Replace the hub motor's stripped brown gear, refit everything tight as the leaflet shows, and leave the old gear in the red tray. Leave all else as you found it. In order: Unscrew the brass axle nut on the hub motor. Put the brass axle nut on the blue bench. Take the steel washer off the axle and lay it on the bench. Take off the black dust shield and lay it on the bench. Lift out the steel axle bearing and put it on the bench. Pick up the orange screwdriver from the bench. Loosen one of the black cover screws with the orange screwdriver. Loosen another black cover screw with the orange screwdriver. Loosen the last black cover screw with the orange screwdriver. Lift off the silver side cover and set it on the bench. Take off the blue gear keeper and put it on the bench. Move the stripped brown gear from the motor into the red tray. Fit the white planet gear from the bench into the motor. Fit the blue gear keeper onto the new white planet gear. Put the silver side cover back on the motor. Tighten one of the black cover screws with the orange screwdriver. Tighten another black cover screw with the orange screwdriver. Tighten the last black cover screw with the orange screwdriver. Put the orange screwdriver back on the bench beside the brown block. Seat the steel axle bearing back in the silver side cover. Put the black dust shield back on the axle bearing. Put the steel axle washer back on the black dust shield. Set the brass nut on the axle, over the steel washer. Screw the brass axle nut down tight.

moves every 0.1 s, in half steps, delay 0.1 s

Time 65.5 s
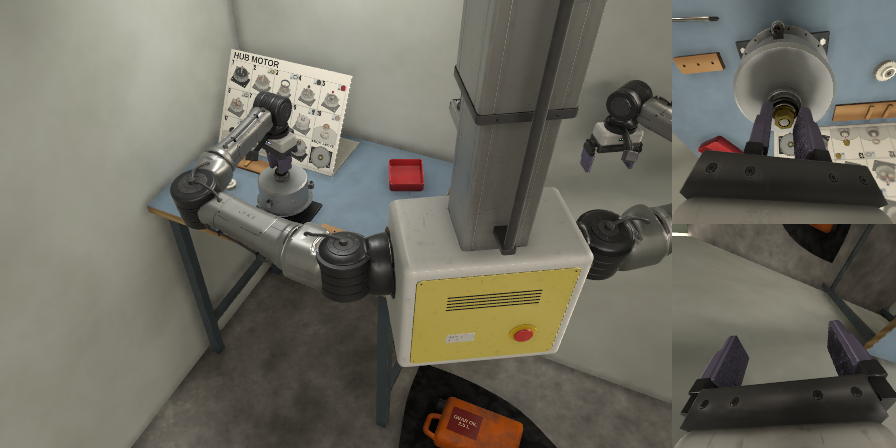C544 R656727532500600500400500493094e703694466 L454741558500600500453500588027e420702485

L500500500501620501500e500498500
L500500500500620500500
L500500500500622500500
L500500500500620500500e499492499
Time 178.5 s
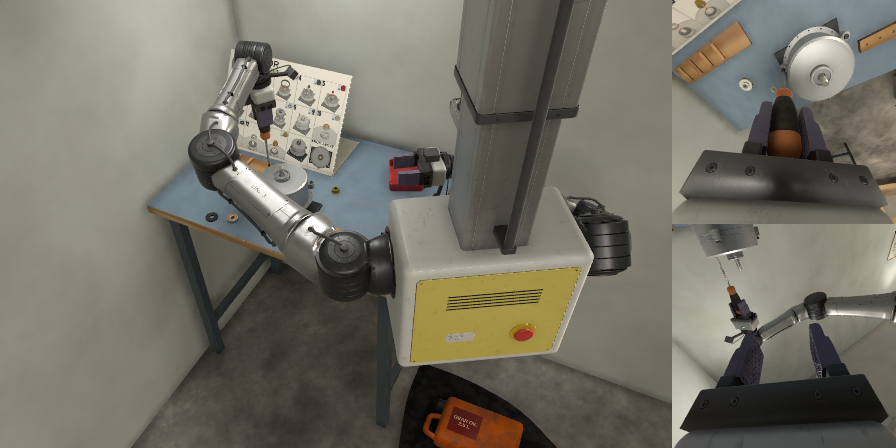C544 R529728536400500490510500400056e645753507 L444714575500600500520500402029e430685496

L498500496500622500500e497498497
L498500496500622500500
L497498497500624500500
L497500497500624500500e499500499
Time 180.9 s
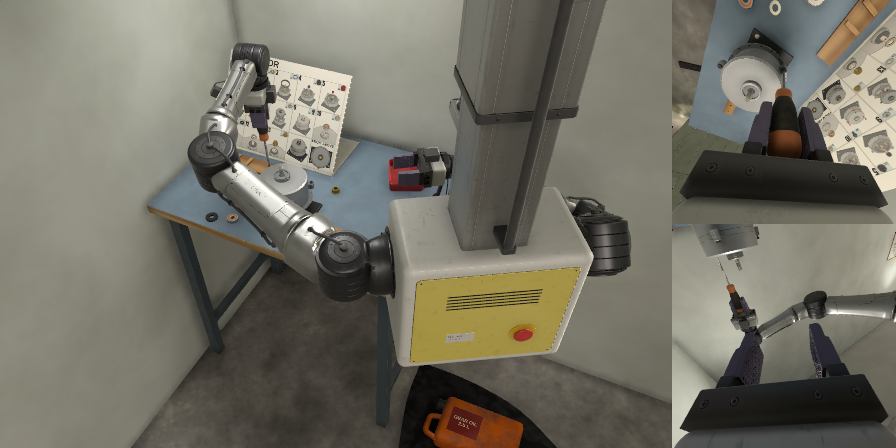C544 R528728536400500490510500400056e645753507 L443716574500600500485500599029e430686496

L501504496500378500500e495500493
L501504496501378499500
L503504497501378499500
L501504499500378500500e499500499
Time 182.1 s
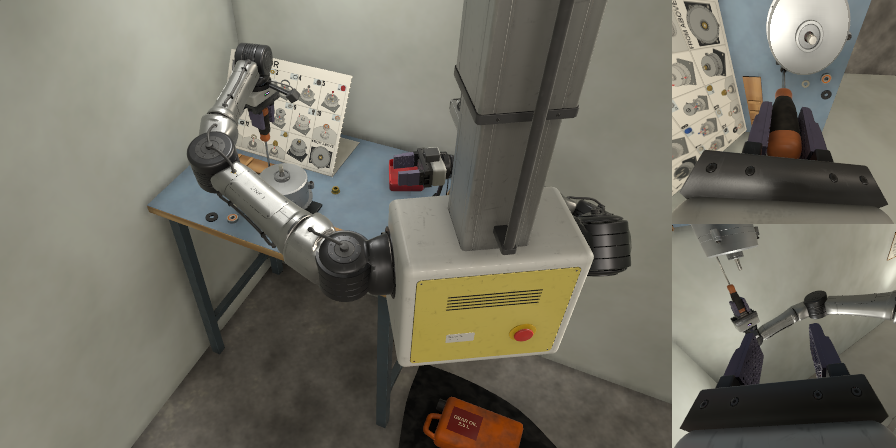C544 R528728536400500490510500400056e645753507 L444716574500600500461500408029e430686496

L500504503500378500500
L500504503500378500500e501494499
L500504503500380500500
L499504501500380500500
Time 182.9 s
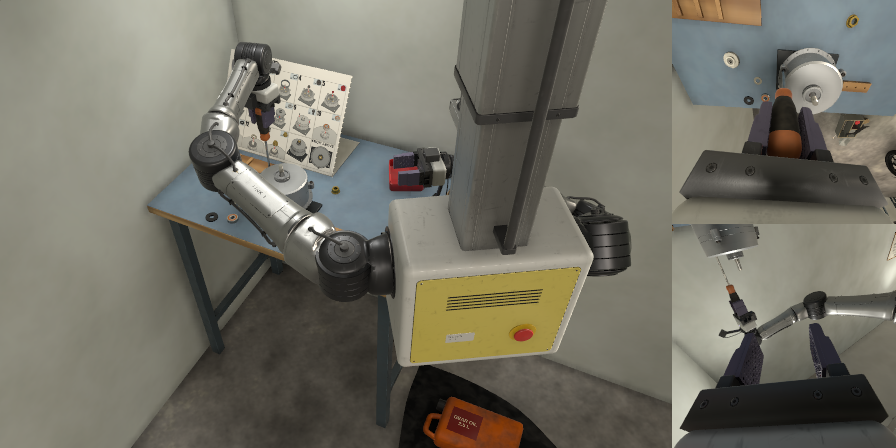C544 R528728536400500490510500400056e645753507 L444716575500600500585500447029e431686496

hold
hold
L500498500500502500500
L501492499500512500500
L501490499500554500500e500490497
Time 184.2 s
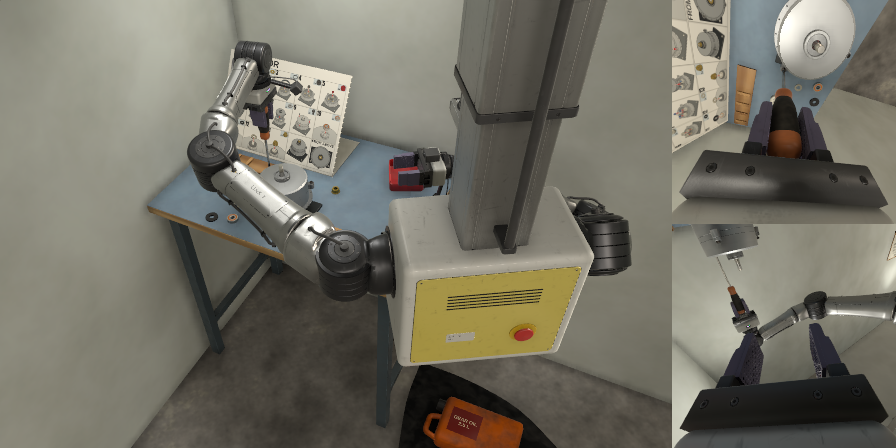C544 R529728536400500490510500400056e645753507 L444714574500600500445500416029e429685495

L496498499500624500500
L496500499500624500500
L497500500500624500500e500498500
L497498500501624501500
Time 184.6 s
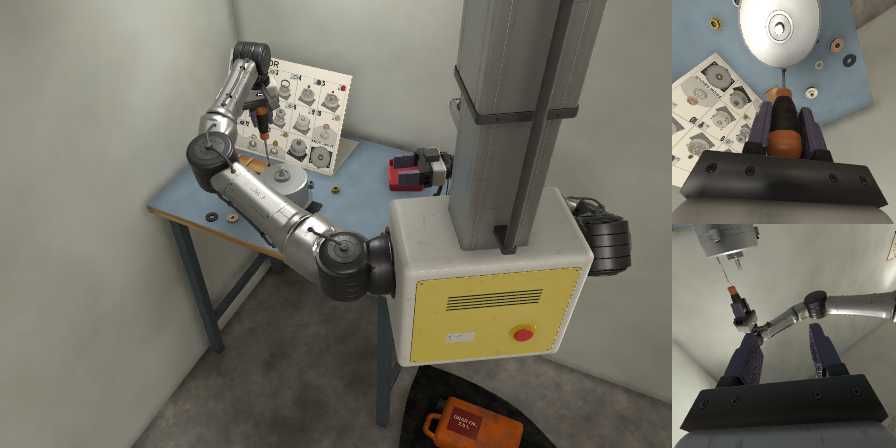C544 R529728536400500490510500400056e645753507 L443715574500600500400500502029e429686495

L496498502501622501500
L496500502500622500500e501498501
L497500503500624500500
L499498504500624500500
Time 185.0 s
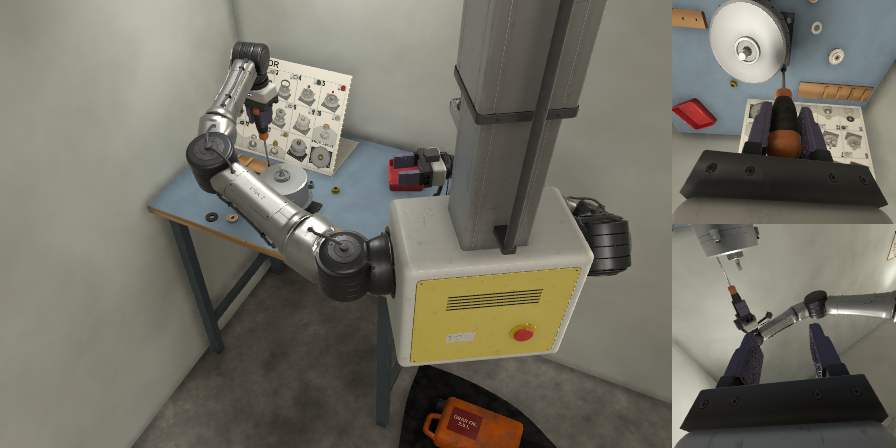C544 R529728536400500490510500400056e645753507 L443714574500600500430500572029e429686495

L499500504500624500500
L500500506501624501500e503496503
L502500504501622501500
L500498503500604500500
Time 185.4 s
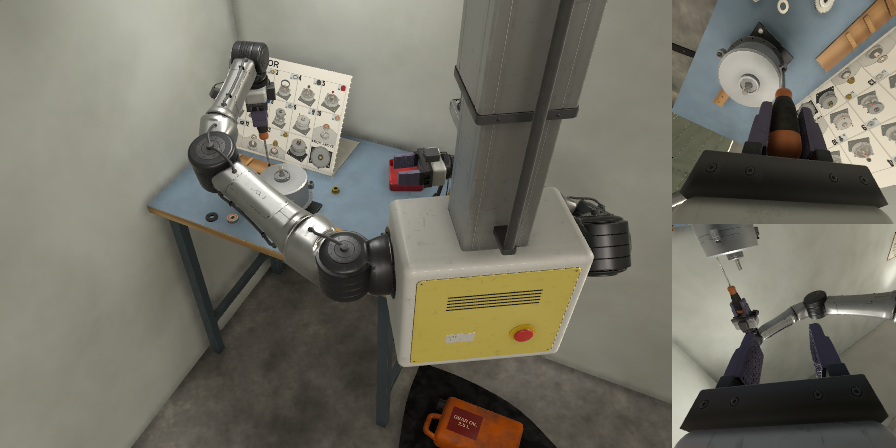C544 R529728536400500490510500400056e645753507 L443714575500600500513500599029e430686496

L501502501500578500500
L501506501500544500500
L500512500500508500500
L499510499500454500500e497498497
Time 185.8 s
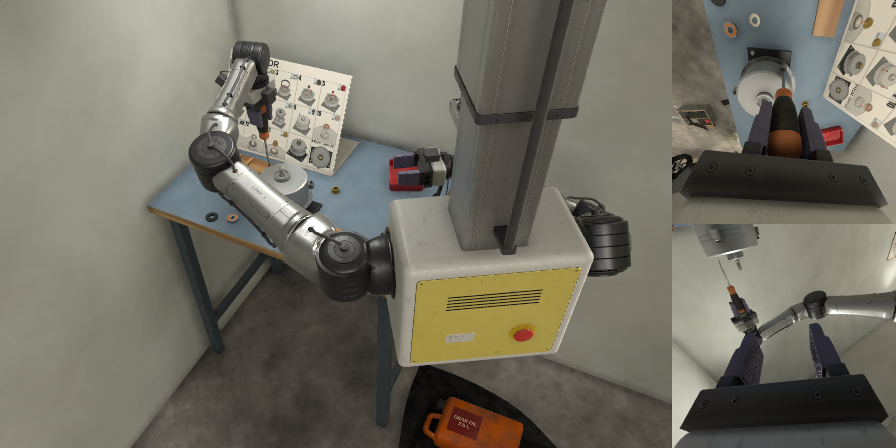C544 R529728536400500490510500400056e645753507 L443715575500600500557500582029e430687496

L500504497500408500500
L500504497500384500500
L500504497500380500500
L500504497500380500500e497500497
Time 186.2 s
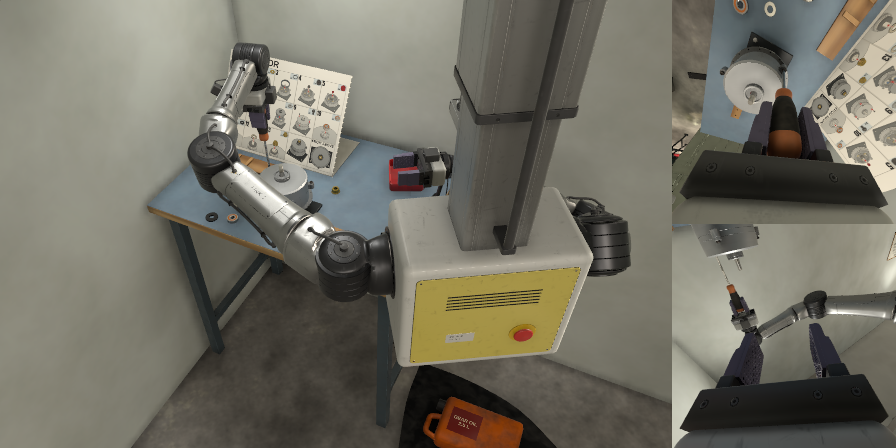C544 R528728536400500490510500400056e645753507 L443716575500600500496500600029e430687496

L501504496500378500500
L501504496500380500500
L503504497500380500500e497498494
L503504497500380500500
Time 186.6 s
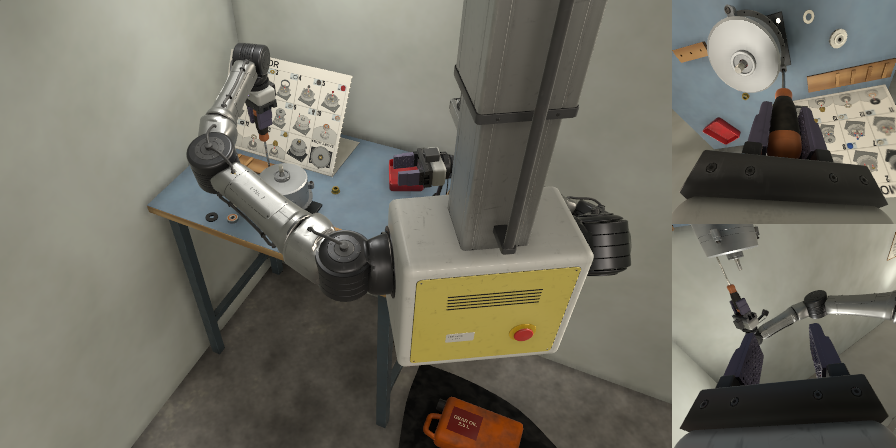C544 R528728536400500490510500400056e645753507 L443716574500600500415500553029e429686495

L503504497500380500500
L504504498500378500500
L503504500500378500500e500500500
L503504500500380500500
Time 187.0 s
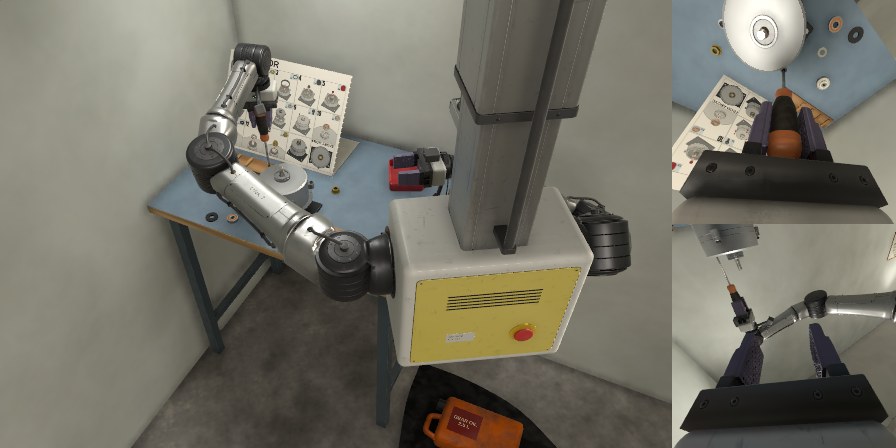C544 R528728536400500490510500400056e645753507 L444716574500600500405500469029e429686495

L501504501501380499500
L501504501500380500500e501496501
L503504503500378500500
L503504503500380500500
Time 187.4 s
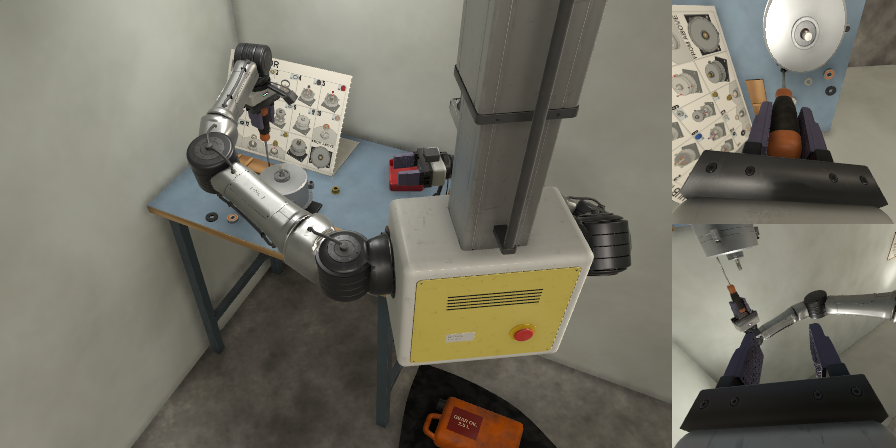C544 R528728536400500490510500400056e645753507 L444716574500600500452500412029e430686495

L500504503500380500500
L500504503500380500500e501500501
L500504503500380500500
L499504501500380500500e500496497
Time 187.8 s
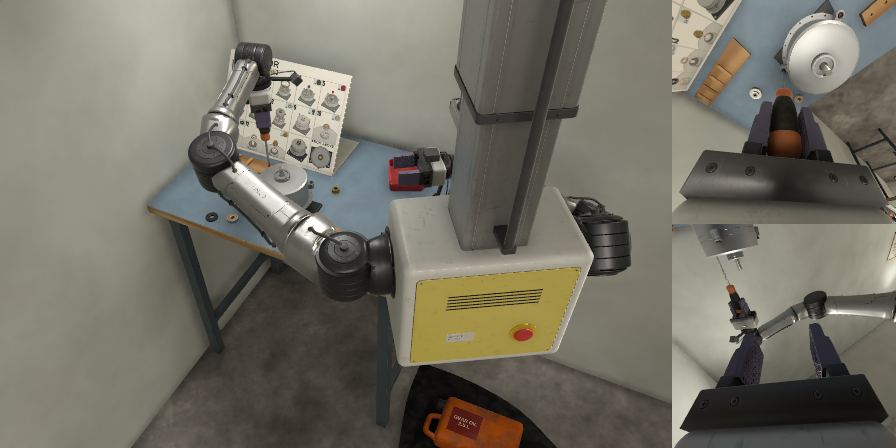C544 R528728536400500490510500400056e645753507 L444715575500600500536500407029e430686496

L499504501500388500500
L499504501500428500500
L500504500500472500500
hold
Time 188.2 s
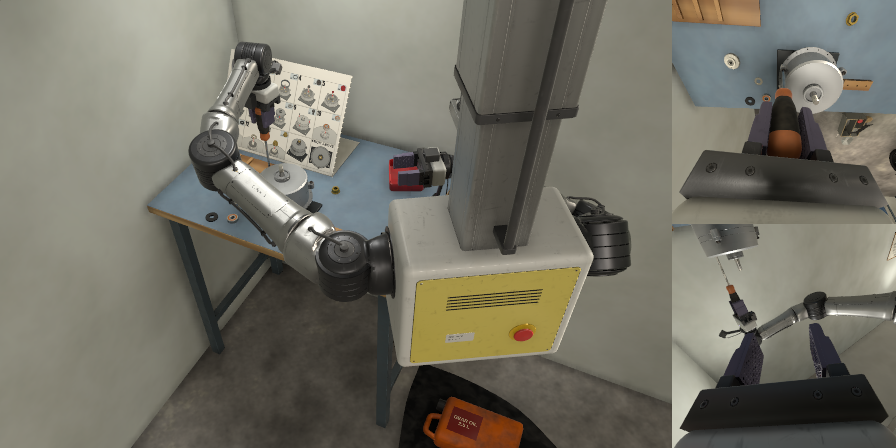C544 R528728536400500490510500400056e645753507 L444715575500600500585500447029e430685496

hold
L500498500500502500500
L500492500500512500500
L501490499500554500500
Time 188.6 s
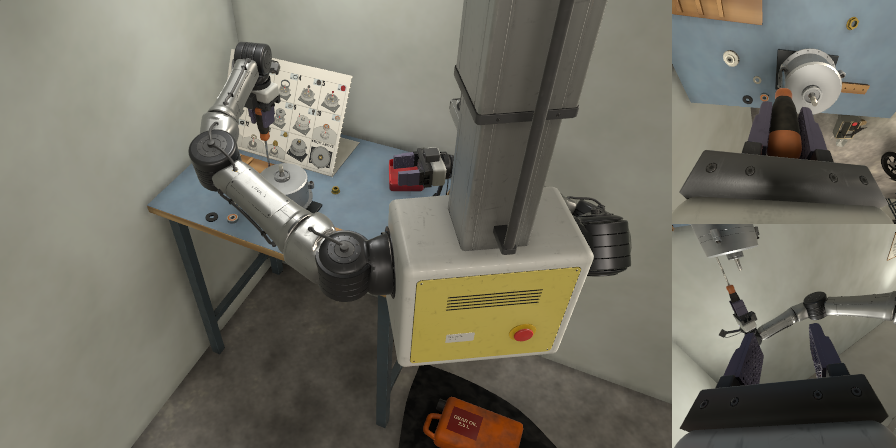C544 R529728536400500490510500400056e645753507 L444715575500600500583500445029e430685496

L503494497500598500500
L503500497500620500500e499496499
L501500496500622500500
L500498497500624500500
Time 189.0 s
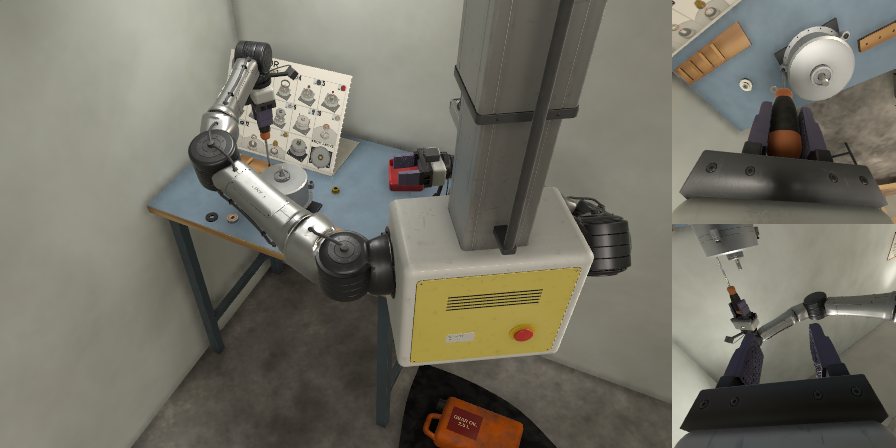C544 R529728536400500490510500400056e645753507 L444714574500600500509500400029e430685496

L498500496500624500500
L498500496500622500500e497498497
L497500497500622500500
L496498499500624500500
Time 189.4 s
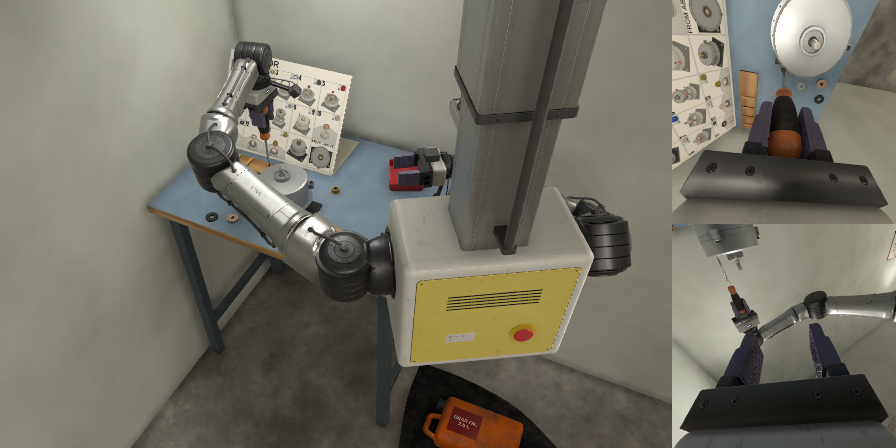C544 R529728536400500490510500400056e645753507 L444714574500600500436500423029e430685495

L496500499500624500500
L497500500501624501500e497498494
L497500500501624501500
L497498500500624500500
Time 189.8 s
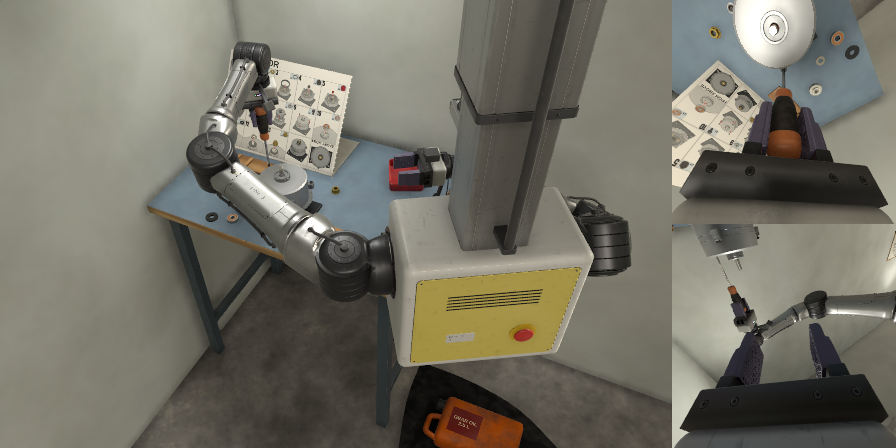C544 R529728536400500490510500400056e645753507 L444714574500600501400500502029e429685495

L496500502499624501500e501500501
L497498503500624500500
L497498503500624500500
L497500503500624500500e501498499
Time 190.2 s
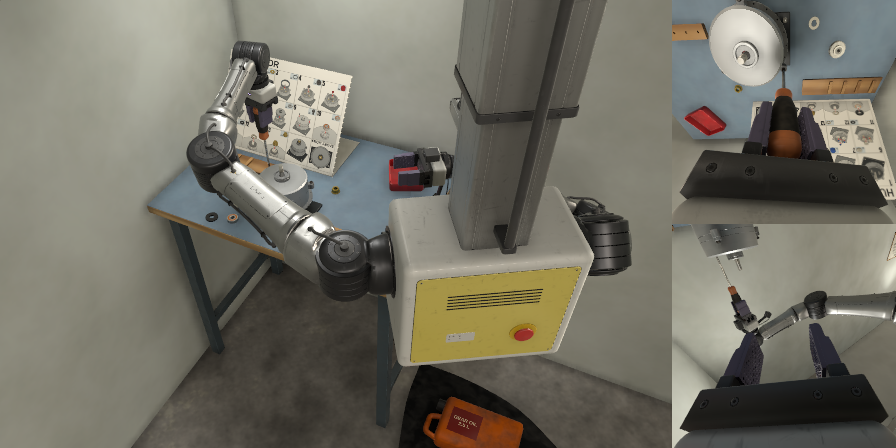C544 R529728536400500490510500400056e645753507 L443714574500600500439500579029e430686495

L499500504500624500500
L500498506500624500500
L502500504500620500500
L503500503501602501500e500498497
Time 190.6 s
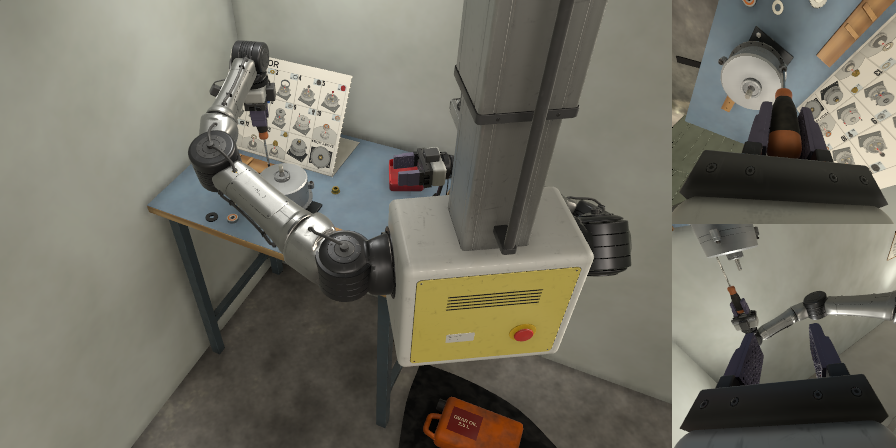C544 R529728536400500490510500400056e645753507 L443714575500600500523500597029e430686496

L501502501501578501500
L499506501500544500500
L499512501499508499500
L500508500500456500500
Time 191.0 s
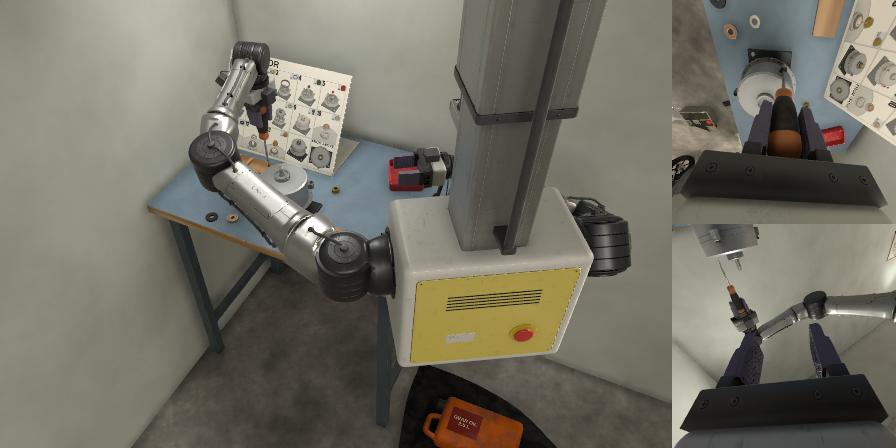C544 R528728536400500490510500400056e645753507 L443715575500600500555500583029e430686496

L500504497500408500500
L498504496500384500500e496502496
L500504494500378500500
L501504496500378500500e496498496
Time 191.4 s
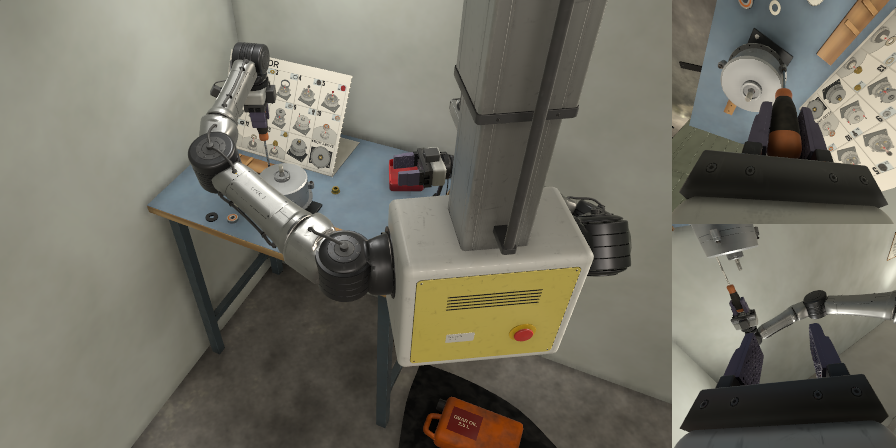C544 R528728536400500490510500400056e645753507 L443715574500600500485500599029e430687496

L501504496500380500500
L503504497500380500500
L503506497500378500500e497500494
L503506497500378500500
